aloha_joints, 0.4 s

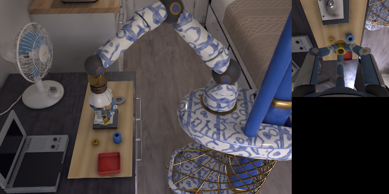R joints 6 40 46 90 -31 63 -110, 517 215 154, 1 0 -100, -93 37 0, 22, tips 0 -18 146, 17 10 146, -17 9 146. Torso joints 473. Base. Camera 211 856 911, 15 -71 -69, -98 -20 -1
[0.099, 0.703, 0.799, 1.573, -0.549, 1.097, -1.925, 0.16, 0.000, -0.018, 0.146, 0.017, 0.010, 0.146, -0.017, 0.009, 0.146, 0.473, 0.000, 0.000, 0.000]

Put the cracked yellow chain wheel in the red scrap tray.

[-0.118, 0.754, 0.781, 1.509, -0.565, 1.105, -1.745, 0.05, 0.000, -0.013, 0.144, 0.012, 0.008, 0.144, -0.011, 0.004, 0.143, 0.473, 0.000, 0.000, 0.000]
